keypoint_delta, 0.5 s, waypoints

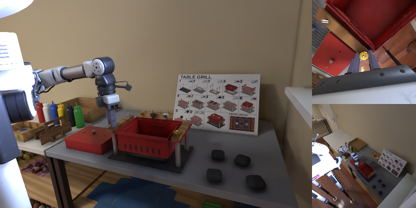R -193 275 725, 2 100 2, 55 0 -84, 26. Base. Camera 423, -2 28 96, 100 6 0

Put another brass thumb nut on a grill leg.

R500502500533499521464501478 B500500500
